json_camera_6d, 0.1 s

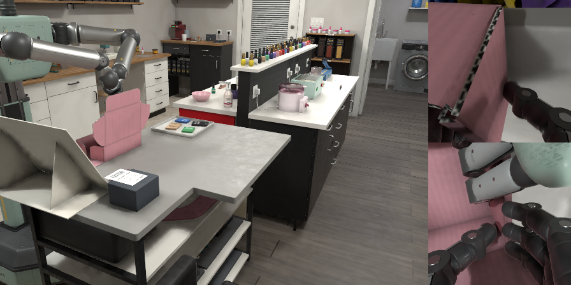R -365 -69 1557, 26 79 55, 46 -60 65, 5, tips 0 -12 145, 23 11 147, 0 10 147, -23 11 147. L -391 -26 1613, 30 95 -11, 61 -10 79, 5, tips 0 11 144, 23 -13 144, 0 -11 147, -23 -10 147. Base. Camera 588, 1 -93 -36
{"right": {"position": [-0.365, -0.069, 1.557], "rotation": [-0.850, -0.086, 0.520, 0.460, -0.602, 0.653], "gripper": 0.005, "thumb": [0.000, -0.012, 0.145], "index": [0.023, 0.011, 0.147], "middle": [0.000, 0.010, 0.147], "ring": [-0.023, 0.011, 0.147]}, "left": {"position": [-0.391, -0.026, 1.613], "rotation": [-0.736, 0.305, 0.604, 0.607, -0.096, 0.789], "gripper": 0.005, "thumb": [0.000, 0.011, 0.144], "index": [0.023, -0.013, 0.144], "middle": [0.000, -0.011, 0.147], "ring": [-0.023, -0.010, 0.147]}, "base": [0.000, 0.000, 0.000]}

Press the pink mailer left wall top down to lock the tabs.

{"right": {"position": [-0.369, -0.046, 1.561], "rotation": [-0.851, -0.065, 0.521, 0.461, -0.570, 0.681], "gripper": 0.005, "thumb": [0.000, -0.012, 0.145], "index": [0.023, 0.001, 0.146], "middle": [0.000, 0.011, 0.147], "ring": [-0.023, 0.011, 0.147]}, "left": {"position": [-0.392, -0.013, 1.617], "rotation": [-0.740, 0.302, 0.601, 0.590, -0.138, 0.796], "gripper": 0.000, "thumb": [0.000, -0.008, 0.134], "index": [0.023, -0.005, 0.143], "middle": [0.000, 0.001, 0.142], "ring": [-0.023, 0.002, 0.142]}, "base": [0.000, 0.000, 0.000]}
